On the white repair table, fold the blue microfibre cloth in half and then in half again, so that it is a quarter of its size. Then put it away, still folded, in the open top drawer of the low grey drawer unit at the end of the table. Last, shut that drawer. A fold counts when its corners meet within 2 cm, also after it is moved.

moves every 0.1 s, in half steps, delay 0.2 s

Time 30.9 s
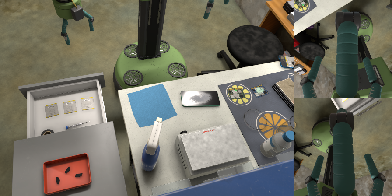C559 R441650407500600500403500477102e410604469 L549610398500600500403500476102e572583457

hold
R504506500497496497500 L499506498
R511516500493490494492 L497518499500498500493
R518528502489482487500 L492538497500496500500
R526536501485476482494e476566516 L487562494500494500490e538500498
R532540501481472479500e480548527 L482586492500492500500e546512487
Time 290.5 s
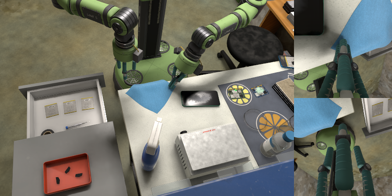C559 R489675384500600500410500457051e433626428 L534695382463588470431452445002e609642444

R593552458
R571554467
R545556478498498501503
R521554488
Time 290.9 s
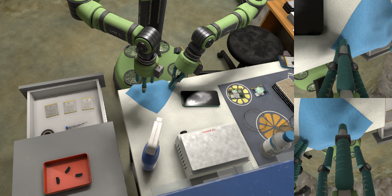C559 R506684376500600501410500457051e449629419 L534695382463588470431452445002e609642444

R509548495 L503504501
R501538497 L505494502
R499526498 L508482505502502499510
L511462513503502497505
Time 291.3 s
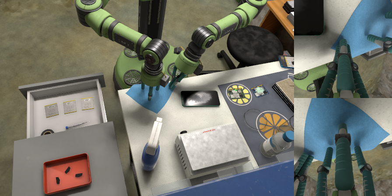C559 R510694373499600500410499456054e456634416 L534695383463588470431453445002e609642444

R500504500 L512448521505504492514
L515446533511506483500
L518452542518512474524
R501502491502498499500 L521456550522514468500
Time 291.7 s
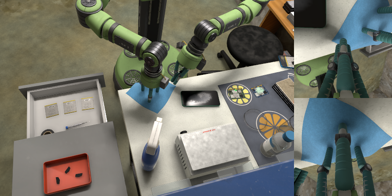C559 R511696373500600500410500457054e456635416 L536688385466590473429456445007e610639444

R502502482502496499500 L522456552523514465511
R502502471500494500500 L522456552523514465500
R502504467500492500500 L521458550523514465508
R502504465500492500500 L518466542521512471500e468454495
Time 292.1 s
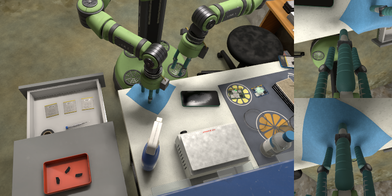C559 R511696371500600500411500455054e457635416 L540680394482598487418478447040e607630443

R504502464500492500500 L514474531516508479500e473464495
R504502464500492500500e531494492 L509486518510504488500e484480497
R505502468500490500500 L503494507
R504502477500484500500
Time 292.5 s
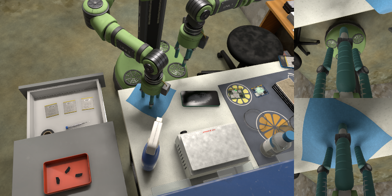C559 R511696365500600500413500451054e461635415 L543674401498600498413498452046e602621442

R505504490500480500500
R504502499500474500500
R504502500500472500500
R505502502500470500500
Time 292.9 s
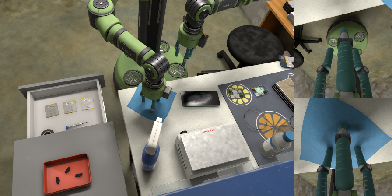C559 R512696362500600500418500442054e465635414 L543673402500600500412500452046e601621441

R505502502500470500500
R503502503500470500500
R503502503500470500500
R503502503500470500500
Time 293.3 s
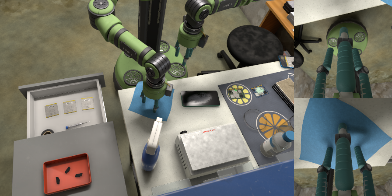C559 R513696362500600500431500428054e466635414 L543673402500600500412500452046e601621441

R504502505500470500500
R504502505501470502500
R507502506501470502500
R507502508502472499500
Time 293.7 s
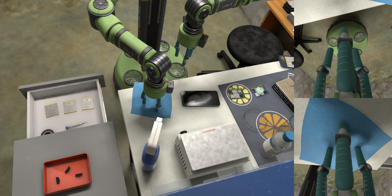C559 R513696363500600499446500416054e466635414 L543673402500600500412500452046e601621441

R508502510502472499500
R506502511500472500500
R509502512500470500500
R509502512500472500500e501494497
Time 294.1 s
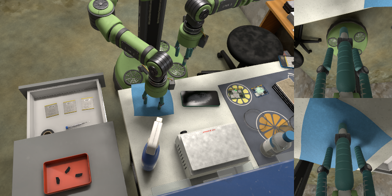C559 R514696364500600500462500408054e466635414 L543673402500600500412500452046e601621441

R508502510500472500500
R508502510500472500500
R507502508500474500500
R505502507
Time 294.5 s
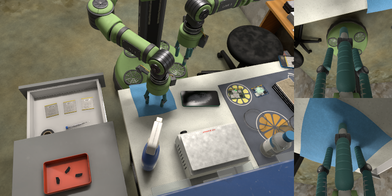C559 R516696366500600499479499402054e465635414 L543673402500600500412500452046e601621441

R501502504501492502500
hold
hold
hold
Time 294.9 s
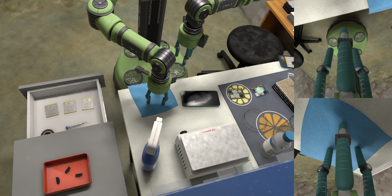C559 R517696367500600500489500401054e465635414 L543673402500600500412500452046e601621441

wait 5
R499502498502498499500
R497502499502496499500
R497502499500494500500
R496502500500494500500
R496502500500492500500
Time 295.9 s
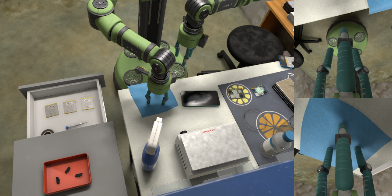C559 R517696367500600500491500400054e465635414 L543673402500600500412500452046e601621441

R496502500500492500500
hold
hold
R500492500
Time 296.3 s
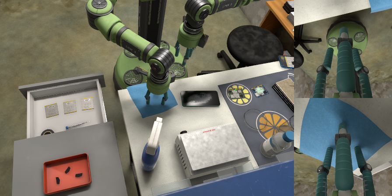C559 R516696367500600500495500400054e464635414 L543673402500600500412500452046e601621441

R497482499501500502497 L499502498
R488468496 L497506493500502500500
R470464494500502500497 L492512486
R440474489500504500500 L485524472499504498500
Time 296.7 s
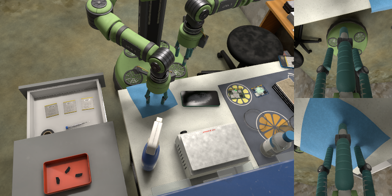C559 R516694367500600500496500400051e464634414 L543673402500600500412500452046e601621441

R417488484498506501497 L475536458501504497500
R406500482499506503500 L465548443501506497500
R413502484501506502500e450496515 L462556433501506497500
R434502489501504502500e466496511 L462554435500506500500
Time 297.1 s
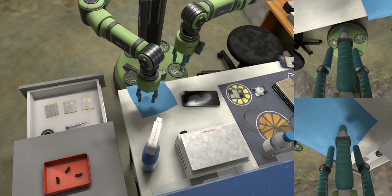C559 R504690365499600499493499400047e458632416 L540678396501600500411501454046e596623440

R456500491e479494508 L468548444498506501500
L477534457
L485522472497504499500
R500500500 L492510486
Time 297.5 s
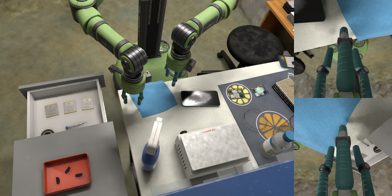C559 R493690363499600499491499400047e451632418 L533688385501600501409502458046e579629438

L498504494
hold
hold
hold
hold
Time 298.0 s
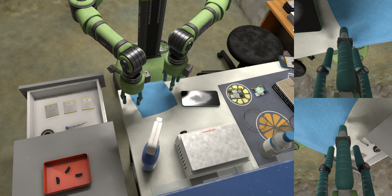C559 R493690363499600499491499400047e450632418 L532689382502600500409502459046e572631439

hold
R499500503
hold
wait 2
R501506502 L499508498
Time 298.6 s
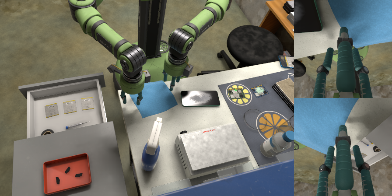C559 R493690363499600499491499400047e450632418 L532689382502600500409502459046e573631438

R503514501 L499518496
R503524503 L498530494
R503528503 L498534494
R503524501 L498530494
R500518500 L499520498500500500500
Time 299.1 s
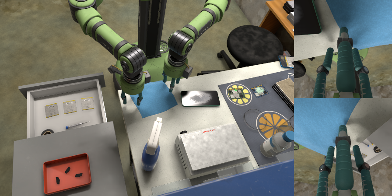C559 R493692363499600499491499400047e450633418 L532692382502600500409502459046e571632439

R500510500 L500510500
R501504502500500500488 L500504500500500500488
R503502501 L497504499
R505502502500500500490 L495504498500500500477
